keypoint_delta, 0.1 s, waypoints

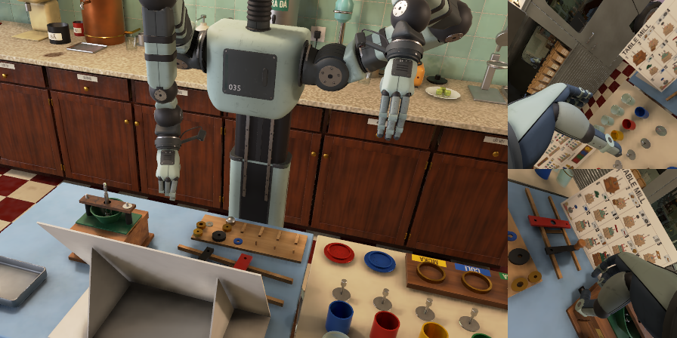R -168 636 935, 0 100 1, 8 1 -100, 15, tips 14 20 90, 14 58 92, 6 37 62, -8 34 55. L 262 331 761, 0 100 0, 25 0 97, 81, tips 13 10 103, 18 -89 104, 3 -89 105, -11 -90 102. Base. Camera 776, 3 51 86, 100 -6 0

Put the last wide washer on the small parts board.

R470480480514500493486500507t500500500i500500499m500500499r500500499 L500499501500501499500501499 B499499500
